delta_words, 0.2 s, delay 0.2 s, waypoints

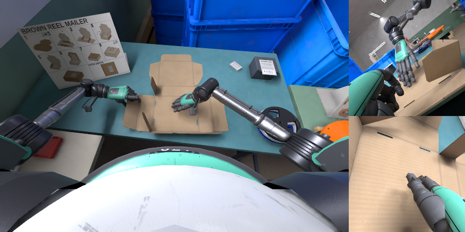R 82 605 318, 27 96 -13, -83 30 48, 30, tips 55 104 74, 27 143 97, 5 153 102, -18 145 97, -40 123 86. L -199 582 353, 55 84 -3, -83 55 2, 30, tips 16 -16 107, 16 -78 108, 6 -43 74, -10 -40 66, -22 -39 60. Base. Head 0 63. Camera 627, 0 90 44, 100 0 0

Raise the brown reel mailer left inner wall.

R right 4 down 15 near 8 tipnear 4 ccw 1 tipright 5 close 15t500500500i500500500m506482516r500499501l500500500 L right 51 up 62 near 1 tipleft 4 open 1t499501500i500500500m500500500r500500499l500500499 B500500500 E500499
